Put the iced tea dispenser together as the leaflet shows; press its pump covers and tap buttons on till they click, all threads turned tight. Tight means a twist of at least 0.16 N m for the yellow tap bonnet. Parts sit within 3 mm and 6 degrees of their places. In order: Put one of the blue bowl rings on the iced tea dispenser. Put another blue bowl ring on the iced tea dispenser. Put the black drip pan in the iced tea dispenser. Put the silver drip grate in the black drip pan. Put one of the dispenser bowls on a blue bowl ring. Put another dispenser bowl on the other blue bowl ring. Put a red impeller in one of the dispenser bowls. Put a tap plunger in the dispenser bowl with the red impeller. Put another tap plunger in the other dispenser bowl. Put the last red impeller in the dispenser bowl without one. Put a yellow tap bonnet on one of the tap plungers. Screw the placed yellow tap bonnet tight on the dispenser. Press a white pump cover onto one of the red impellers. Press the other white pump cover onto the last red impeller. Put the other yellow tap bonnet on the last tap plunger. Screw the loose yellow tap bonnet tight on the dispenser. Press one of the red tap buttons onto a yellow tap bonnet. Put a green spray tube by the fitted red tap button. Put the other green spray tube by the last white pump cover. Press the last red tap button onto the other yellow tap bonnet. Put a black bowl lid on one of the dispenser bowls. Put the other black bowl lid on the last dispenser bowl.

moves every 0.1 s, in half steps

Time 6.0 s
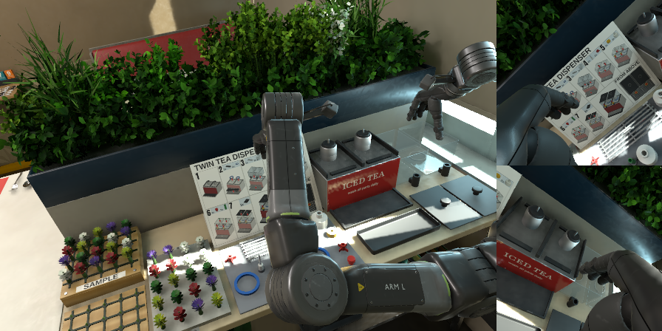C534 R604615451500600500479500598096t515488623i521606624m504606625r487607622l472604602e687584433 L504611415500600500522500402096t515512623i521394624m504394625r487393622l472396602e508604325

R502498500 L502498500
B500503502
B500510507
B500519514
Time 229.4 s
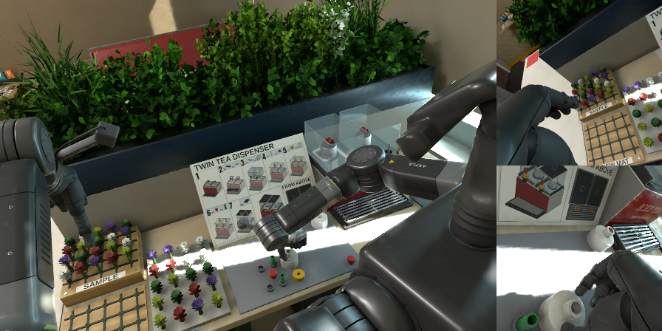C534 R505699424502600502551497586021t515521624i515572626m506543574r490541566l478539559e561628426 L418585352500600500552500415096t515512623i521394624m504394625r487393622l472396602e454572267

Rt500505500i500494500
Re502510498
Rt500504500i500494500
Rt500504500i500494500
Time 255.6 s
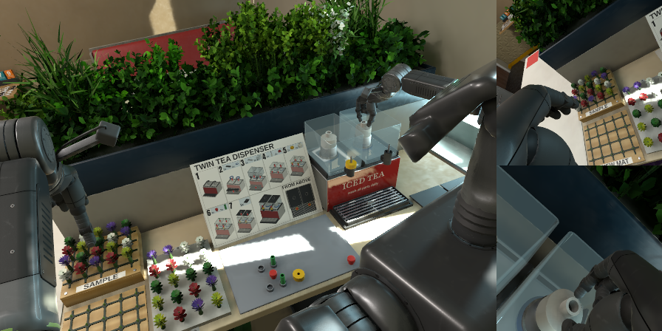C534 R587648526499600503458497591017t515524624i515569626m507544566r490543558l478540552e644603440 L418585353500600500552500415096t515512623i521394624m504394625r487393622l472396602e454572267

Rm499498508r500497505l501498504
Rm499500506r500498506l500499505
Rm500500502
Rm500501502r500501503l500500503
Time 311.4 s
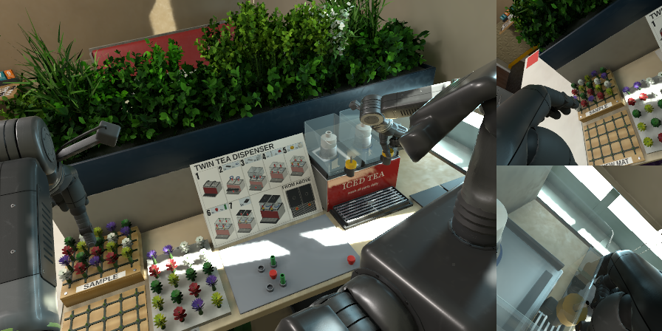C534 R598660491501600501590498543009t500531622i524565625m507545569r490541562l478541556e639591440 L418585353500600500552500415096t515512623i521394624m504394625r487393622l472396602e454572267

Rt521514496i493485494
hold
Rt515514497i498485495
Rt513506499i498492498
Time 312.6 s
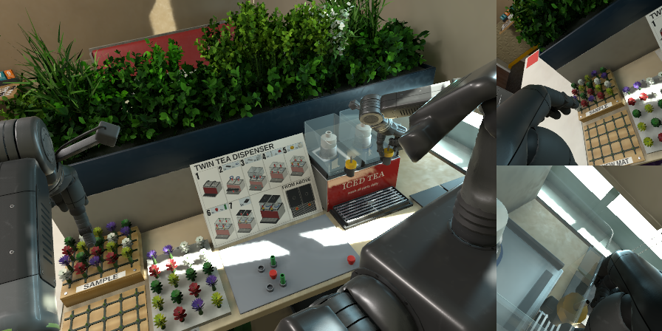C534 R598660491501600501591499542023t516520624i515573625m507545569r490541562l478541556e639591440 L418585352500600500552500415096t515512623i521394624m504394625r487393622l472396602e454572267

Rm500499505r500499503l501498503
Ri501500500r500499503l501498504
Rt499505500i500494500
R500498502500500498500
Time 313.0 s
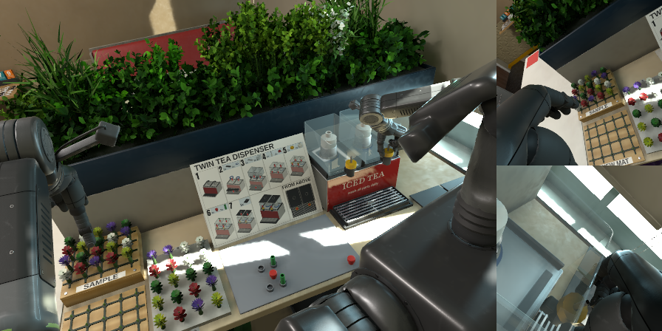C534 R598660491501600501591499542020t515522625i515571626m507544574r490540566l479539560e639591440 L418585352500600500552500415096t515512623i521394624m504394625r487393622l472396602e454572267

R501498504t500505500i500495500
Rt500502499
Rt502517496i502483495m500500498r500500498l500501498
Rt504530490i505471489m500500497r500500497l501500497
Rt505536486i506465485m500500497l501500497
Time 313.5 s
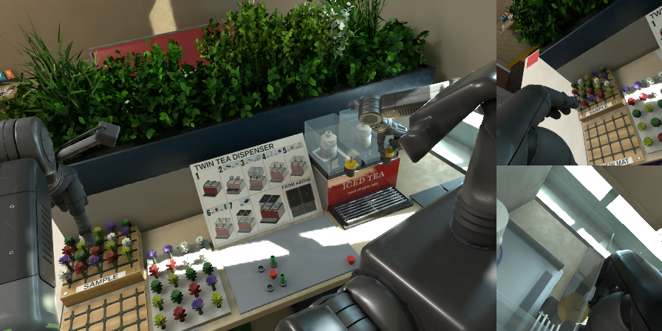C534 R598660491502600500591498542017t514524624i515568625m507544573r490540565l479539559e638591440 L418585352500600500552500415096t515512623i521394624m504394625r487393622l472396602e454572267

Rm500500497r500500497l501500497
Rt504535486m500500497r500500497
Rm500500497l500500498
Rm500500497r500500497l500500498
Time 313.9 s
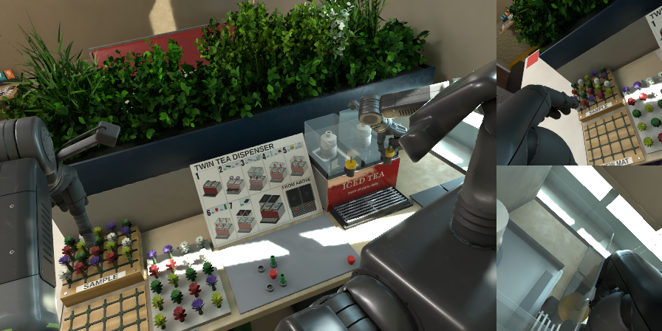C534 R598660491502600500591498542015t514525624i515568625m507544569r490540561l479539555e638591440 L418585352500600500552500415096t515512623i521394624m504394625r487393622l472396602e454572267

R500496500502506500500
R500496500502516500500m500500497r500501497l500501498
R500498500500522500500
R500498500500526500500m500500497l500501498
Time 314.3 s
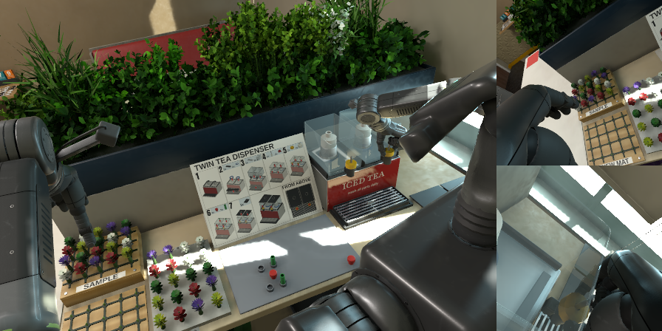C534 R598660491502600501593498536015t513525624i515568625m507544566r491540558l479540553e636591441 L418585352500600500552500415096t515512623i521394624m504394625r487393622l472396602e454572267

R502498500500524500500t508535486m500501498r499501499
R502498500500520500500
R502498500500516500500
R502496500500516500500t512535486m500501499r500501499l500501499
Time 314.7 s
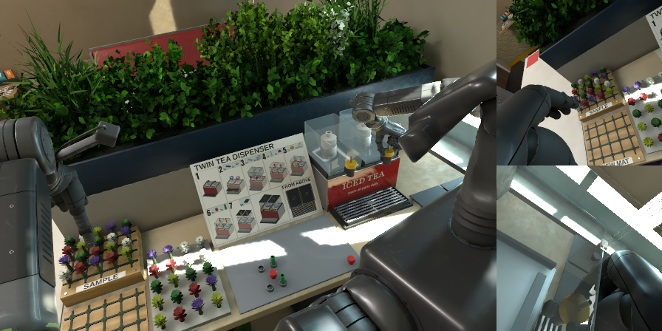C534 R598660491502600501598498521015t509525624i516568625m507545563r490541557l479541552e634592442 L418585353500600500552500415096t515512623i521394624m504394625r487393622l472396602e454572267

R502496500500514500500
hold
R502498500500500500500
Rt514535486r500501499
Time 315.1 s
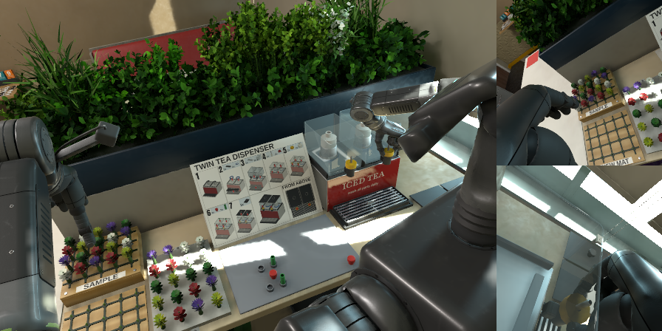C534 R598660491503600501599497516016t509525624i516568625m507545563r490542556l478542551e632592443 L418585353500600500552500415096t515512623i521394624m504394625r487393622l472396602e454572267

hold
R502498500t515535486
hold
Rt514532488i504470488
Rt507515496i501486496
Rt499500500i501500500
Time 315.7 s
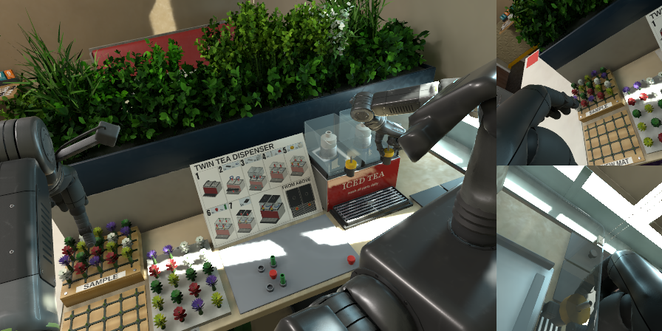C534 R598660491503600501598497518017t509524624i515568625m507545563r490543556l478542551e633592442 L418585353500600500552500415096t515512623i521394624m504394625r487393622l472396602e454572267

Rt500499500i502501500
Rt501499500i501502500
Rt502499500i500502500
Rt501498500i500504500
Rt504492500i499508500m500499505r500498504l500499504
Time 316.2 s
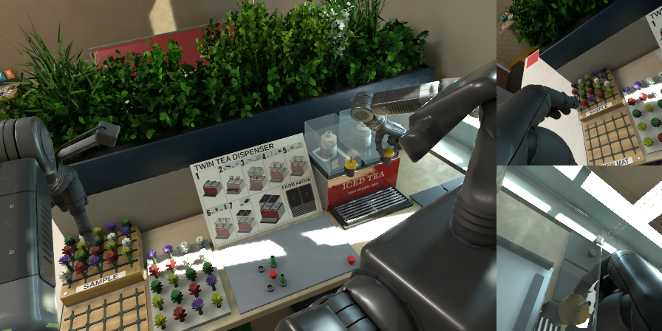C534 R598660491503600501599497517022t509521624i517571625m507545563r490543556l478542551e633592442 L418585352500600500552500415096t515512623i521394624m504394625r487393622l472396602e454572267

Rt506493500i499506500m500498507r500499503l500499503
Rt506495500i499502500m500499508r500498507l501498506
Rt504498500i499500500m500500506r500499504l500499503
Rt503500500m500500505
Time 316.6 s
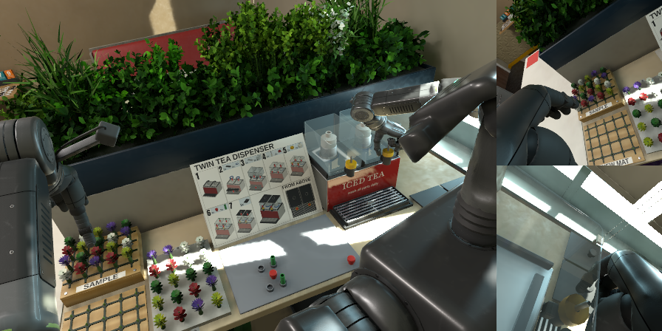C534 R598660491502600501599497517030t515515624i515576625m507544571r490540562l478539556e633592442 L418585352500600500552500415096t515512623i521394624m504394625r487393622l472396602e454572267

Rt502501501r500500502l500500502
Rr500500502
Rt500502501r500500502
Rr500500502l501500502
Rr500500502
Rt499501500
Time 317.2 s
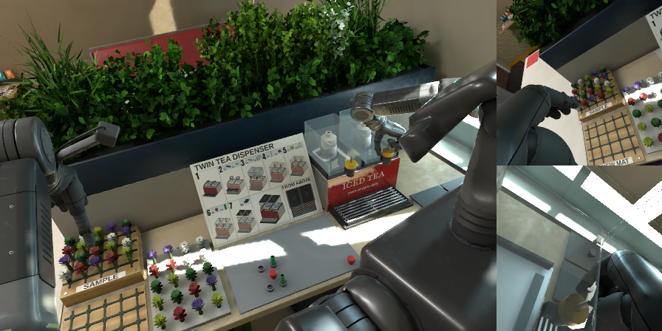C534 R598660491503600501599497517028t517517625i515576625m507544574r490540565l479539559e633592442 L418585352500600500552500415096t515512623i521394624m504394625r487393622l472396602e454572267

R502492500
R502476498t499501499
R503462495500496500500
R503460495500484500500
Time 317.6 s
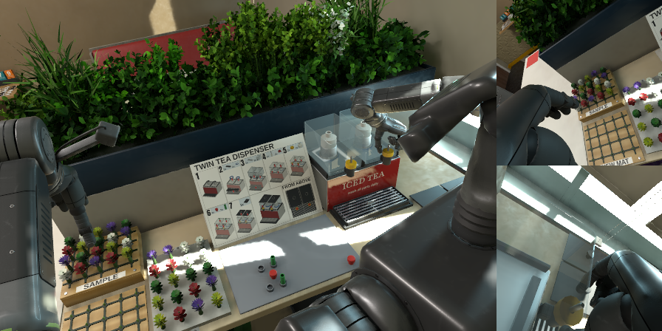C534 R598656491502600501598497518027t516518624i515576625m507544574r490540566l479539559e634591442 L418585353500600500552500415096t515512623i521394624m504394625r487393622l472396602e454572267

R505466495498472500500
R505468495498466500500
R507470493500464500500
R506470491500462500500
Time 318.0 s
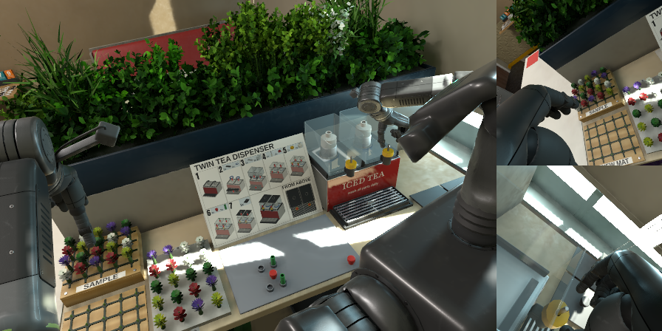C534 R598650490502600501594498535027t516518624i515576625m507544574r490540566l479539559e640588439 L418585352500600500552500415096t515512623i521394624m504394625r487393622l472396602e454572267

R506470489498460500500e541486479
R505470487498460500500
R507470486500462500500
R509472486500462500500
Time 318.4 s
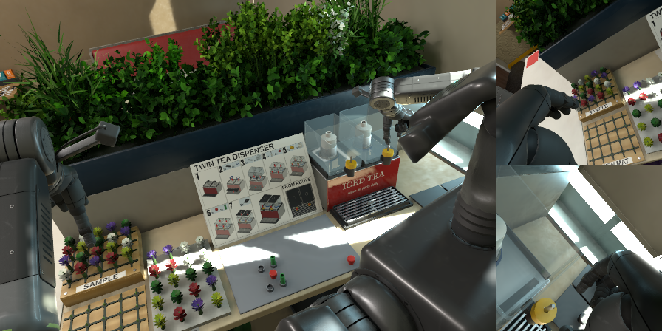C534 R599645488502600501581498559027t516518624i515576625m507544574r490540566l479539559e648586435 L418585352500600500552500415096t515512623i521394624m504394625r487393622l472396602e454572267

R507472486500462502500
R507472484498462502500
R507472484498462500500
R507472484500462500500
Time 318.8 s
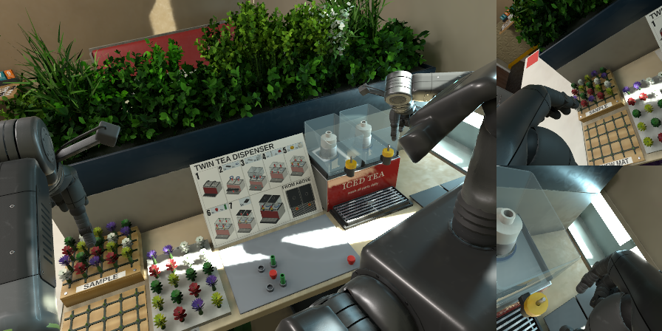C534 R601639484501600501559499580027t516518624i515576625m507544574r490540566l479539559e657588430 L418585352500600500552500415096t515512623i521394624m504394625r487393622l472396602e454572267

R507474484500462500500
R505474483498462500500e541508471
R507474482498460500500
R507474482500462500500
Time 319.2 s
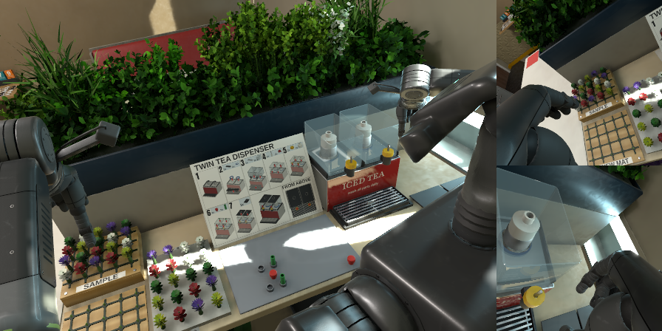C534 R602633481501600501536499593027t516518624i515576625m507544574r490540566l479539559e665590425 L418585352500600500552500415096t515512623i521394624m504394625r487393622l472396602e454572267

R506476480500462500500
R505474483498462500500
R505474483498460500500
R507474482498460500500
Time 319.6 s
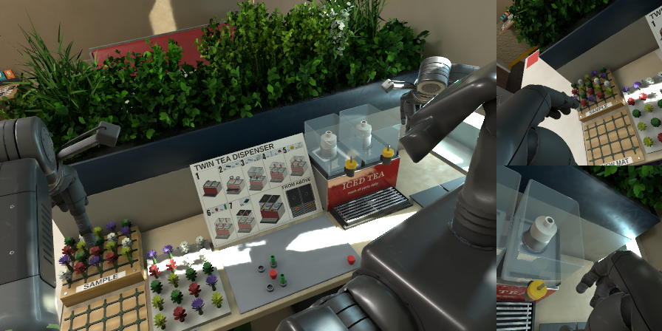C534 R603628477501600500510500600027t516518624i515576625m507544574r490540566l479539559e671595420 L418585352500600500552500415096t515512623i521394624m504394625r487393622l472396602e454572267

R506476480500462500500
R508476480500462500500
R506476480498462500500
R507478482498466500500
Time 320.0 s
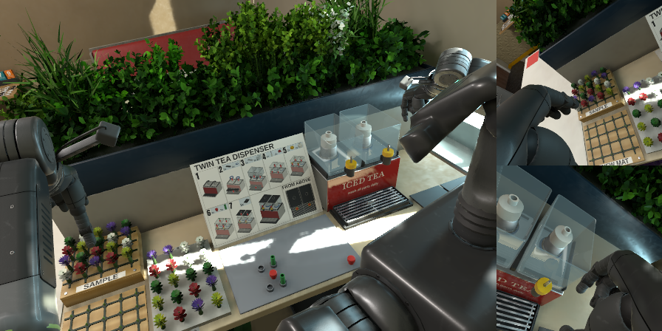C534 R605624473500600500483500599027t516518624i515576625m507544574r490540566l479539559e676600415 L418585352500600500552500415096t515512623i521394624m504394625r487393622l472396602e454572267

R505482487498472500500
R504484489498480500500
R502488489498488500500
R501494494500494500500
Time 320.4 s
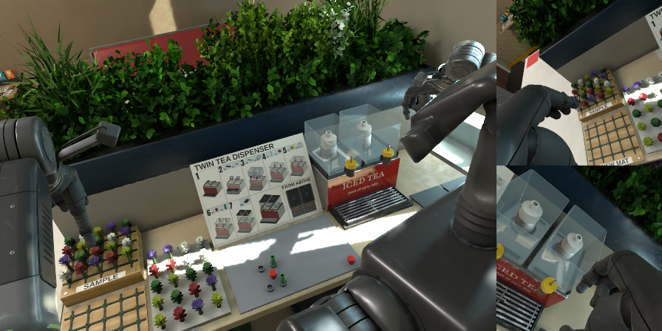C534 R606620470500600499468501595027t516518624i515576625m507544574r490540566l479539559e678602413 L418585352500600500552500415096t515512623i521394624m504394625r487393622l472396602e454572267

hold
R500500502
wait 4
R498500502
hold
hold
R498500502
R496500503
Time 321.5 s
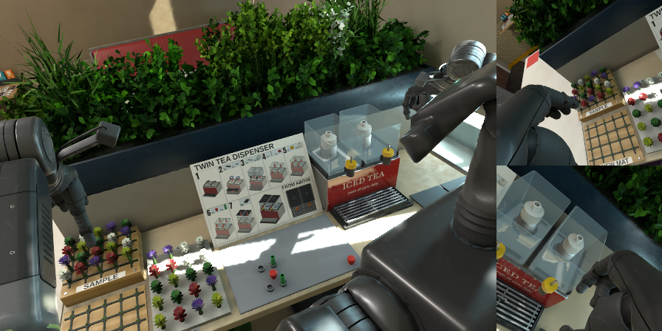C534 R606620470500600500467500595027t516518624i515576625m507544574r490540566l479539559e678602413 L418585352500600500552500415096t515512623i521394624m504394625r487393622l472396602e454572267

R490500502500502498500
R478500502501504496500
R464500503501506494500
R447502503502506491500
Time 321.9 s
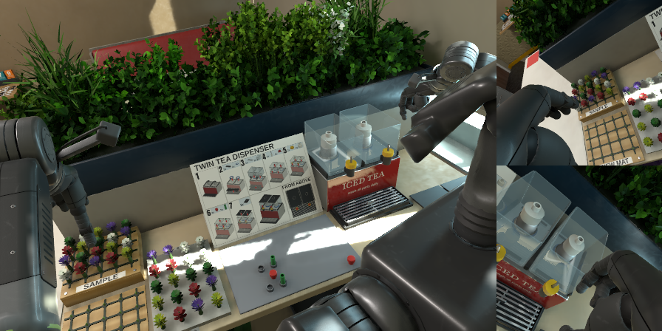C534 R602621470503600500470501595027t516518624i515576625m507544574r490540566l479539559e676599416 L418585352500600500552500415096t515512623i521394624m504394625r487393622l472396602e454572267

R431508502504506491500
R414516497504506491500
R400524490504506491500
R388532480505504493500e410454559
